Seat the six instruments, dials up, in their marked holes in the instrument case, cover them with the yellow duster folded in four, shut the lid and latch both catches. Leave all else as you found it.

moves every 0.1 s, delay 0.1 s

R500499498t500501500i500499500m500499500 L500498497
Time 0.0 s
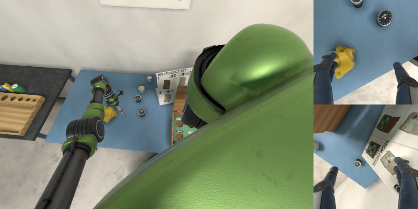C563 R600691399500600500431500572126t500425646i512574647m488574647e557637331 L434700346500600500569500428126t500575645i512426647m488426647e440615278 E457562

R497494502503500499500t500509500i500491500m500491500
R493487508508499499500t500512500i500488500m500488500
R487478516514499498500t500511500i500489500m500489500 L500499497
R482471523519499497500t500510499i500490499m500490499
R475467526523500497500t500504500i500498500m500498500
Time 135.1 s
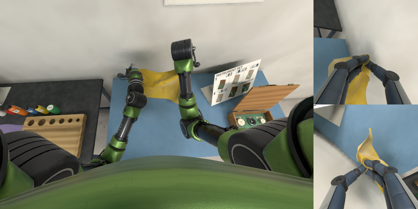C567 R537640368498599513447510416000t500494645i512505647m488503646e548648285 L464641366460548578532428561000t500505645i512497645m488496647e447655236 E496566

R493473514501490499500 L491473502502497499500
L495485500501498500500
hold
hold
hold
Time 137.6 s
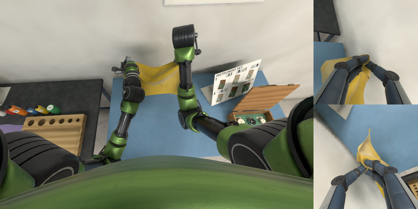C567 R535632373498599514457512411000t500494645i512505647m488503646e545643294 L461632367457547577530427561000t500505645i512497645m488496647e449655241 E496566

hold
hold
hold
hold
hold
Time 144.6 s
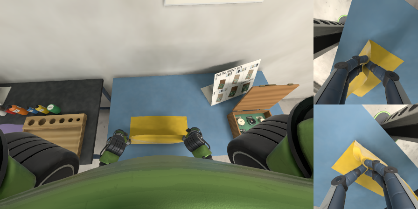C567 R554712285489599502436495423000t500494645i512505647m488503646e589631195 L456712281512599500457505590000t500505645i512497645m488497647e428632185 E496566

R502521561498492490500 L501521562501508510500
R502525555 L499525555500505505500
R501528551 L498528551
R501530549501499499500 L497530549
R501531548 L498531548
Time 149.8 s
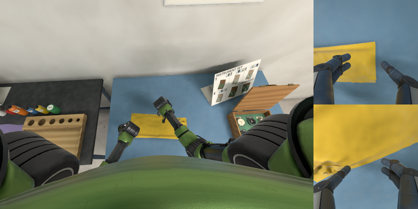C567 R519734328488599512410484540071t500456645i512543646m488543646e555655257 L456729294508599508402507521070t500544646i512457647m488457647e435649210 E496566

R458496498500548505500
R457495498500548505500
R455495496499549504500
R454494495499549504500
R452494494498549504500
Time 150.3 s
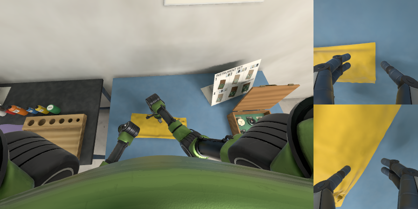C567 R500732327494598520463479590071t500456645i512543646m488543646e547653265 L456729294508599508402507520070t500544646i512457647m488457647e435649210 E496566

R452494493498549503500
R452494492497549503500
R452495492496549503500
R453496492496549503500
R455496493496549503500
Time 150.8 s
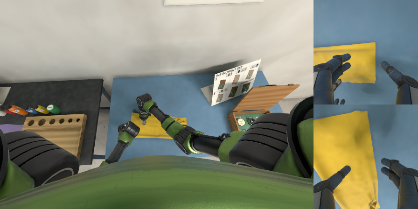C567 R480730324505598517529482594071t500456645i512543646m488543646e540651270 L457729294508599508402507520070t500544646i512457647m488457647e435649210 E496566

R457496495496549504500
R459497496496549504500
R461497498496549505500
R463498499497549505500
R468498500497544505500
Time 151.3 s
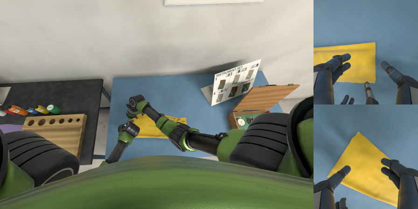C567 R465729323510599507579488560071t500456645i512543646m488543646e535649272 L457729294508599508402507520070t500544646i512457647m488457647e435649210 E496566

R474499500498536505500
R483499501499525504500
R491499500
hold
hold
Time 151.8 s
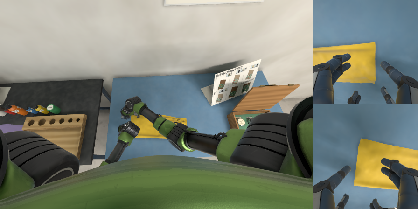C567 R456728323507600501597493523071t500456645i512543646m488543646e533649272 L457729294509599508402507520070t500544646i512457647m488457647e435649210 E496566

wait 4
R502499499 L501499498
hold
hold
L501499498
hold
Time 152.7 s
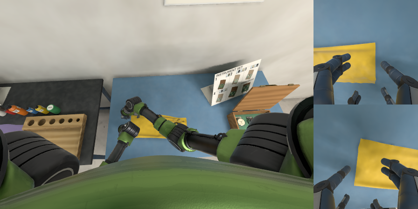C567 R456728323507600501597493522071t500456645i512543646m488543646e533649272 L457729293508599508402507520070t500544646i512457647m488457647e435649210 E496566

hold
R501513501t500502500i500498500m500498500 L500513501t500499500i500502500m500502500
R500527502t500505500i500495500m500495500 L499527503t500495500i500505500m500505500
R500536503t500505500m500495500 L498536504
R501537503t500505500i500495500m500495500 L498537503t500495500i500505500m500505500
R501532502t500505500i500495500m500495500 L499532502t500495500i500505500m500505500
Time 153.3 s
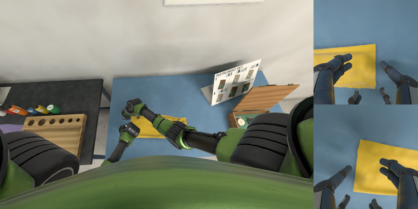C567 R456738324507600501597493522061t500460645i512539646m488539646e529646276 L456738295508599507402507520061t500540646i512461647m488461647e437650213 E496566

R502527500t500505500i500495500m500495500 L500527500t500495500i500505500m500505500
R502520499t500505500i500495500m500495500 L501520500t500495500i500505500m500505500
R501514499t500505500i500495500m500495500 L501514499t500495500i500505500m500505500
Rt500505500i500495500m500495500 Lt500495500i500505500m500505500
Rt500505500i500495500m500495500 Lt500495500i500505500m500505500
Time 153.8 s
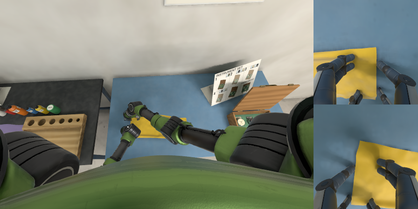C567 R456746325506600501597494522048t500468645i512532646m488532646e525643280 L456746296508599508402506520049t500534645i512468647m488468647e438651217 E496566

Ri500495500m500495500 Li500506500m500505500
Rt500504500i500495500m500495500 Li500506500m500505500
Rt500504500i500495500m500495500 Lt500495500i500506500m500505500
Ri500496500m500495500 Li500506500m500505500
Rt500504500i500496500m500495500 Li500506500m500505500
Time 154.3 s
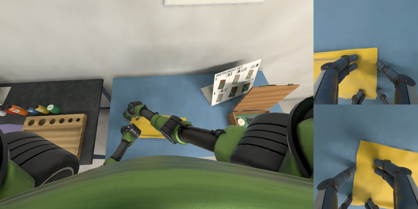C567 R456746325505600501597495523038t500470645i512525646m488525646e525643280 L455746296507599508402505520040t500533645i512475647m488475647e438651217 E496566

Ri500496500m500495500 Lt500500501i500506500m500505500
R504503498500501498500t500499500i500496500m500495500 Li500506500m500505500
Ri500496500m500495500 Li500506500m500505500
Rt500498501i500496500m500495500 Li500506500m500505500
Ri500496500m500495500 Li500506500m500505500
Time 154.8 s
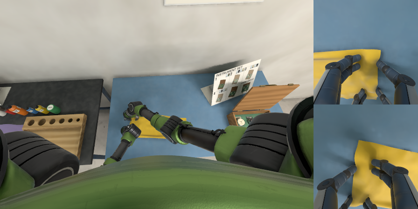C567 R456746325506600501597494522032t500470645i512521646m488519646e525643280 L455746296507599508402505520035t500533646i512482647m488481647e438651217 E496566

Ri500496500m500495500 Lt500499500i500506500m500505500
Ri500496500m500495500 Li500506500m500505500
Ri500496500m500495500 Lt500499500i500507499m500505500
R503504498i500496500m500495500 Li500506500m500505500
Ri500496500m500495500 Lt500499500i500506500m500505500
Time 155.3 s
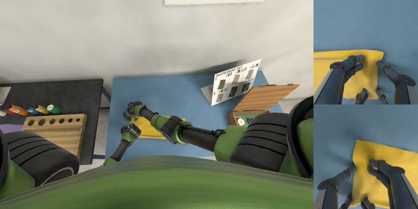C567 R456746325506600502597494522026t500470645i512515646m488512647e525643280 L455746296507599508402505520028t500534645i512490647m488488647e438651217 E496566

Ri500496500m500495500 Li500505500m500505500
Ri500496500m500495500 Li500506500m500505500
R503503498i500496500m500495500 Lt500500501i500505500m500505500
R503499498i500496500m500495500 L501499499i500505500m500506500
R502493498i500495500m500495500 L501494499m500506500
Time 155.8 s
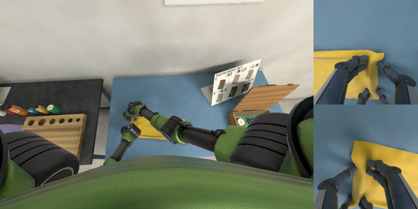C567 R456746325506600502597494522020t500470645i512509646m488505647e525644280 L456746296507599508402506520021t500534646i512497647m488496647e438651217 E496566

R502486498i500495500m500495500 L500487499t500489498i500507497m500507497
R501480499i500495500 L500481499t500478493i500514492m500514492
R501480499i500495500 L501480498t500470489i500520488m500519488
R502484498i500495500 L501484498i500516491m500516491
R501489499t500511497i500494497m500493496 L501489499t500503504i500491505m500492505
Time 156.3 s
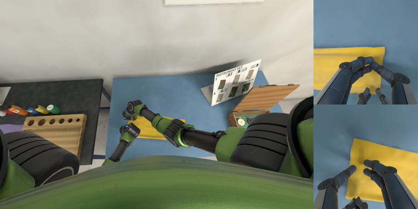C567 R456740324507600501597493522016t500469646i512503647m488500647e528646276 L456740295508599508402507520000t500515641i512510641m488509641e438650214 E496566

Rt500506500i500498500m500499500 Lt500505505i500490506
Rt500505500i500503500m500505500 Lt500504504i500487505m500487505
Rt500503501 Lt500499502
Rt500504501 Lt500497501
Rt500505500 Lt500496500
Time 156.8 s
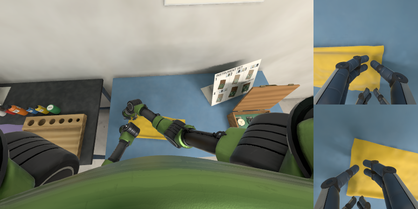C567 R456739324507600501597493522008t500478646i512503646m488503646e529646275 L456739295509599508402507520004t500518645i512497646m488497646e437650213 E496566

Rt500505500 Lt500495500
Rt500506499 Lt500495500
Rt500505500 Lt500495500
Rt500505500 Lt500495500
Rt500499500i500513500m500512500 Lt500503500i500490500m500490500
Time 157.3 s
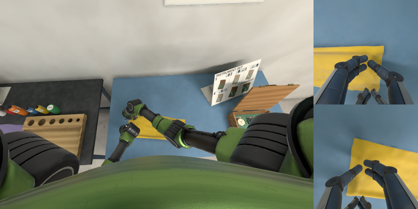C567 R456739324507600501597493522002t500484645i512504646m488504646e529646276 L456739295508599508402507520000t500512646i512496647m488496646e437650213 E496566

R500500500t500489500i500520500m500520500 L499500499t500512500i500481500m500482500
R498501500t500482500i500522500m500520500 L498501499t500521500i500474500m500480500
R496502502i500519500m500519500 L496502499t500518500m500480500
R495502502 L494503498
R495503503 L493503498
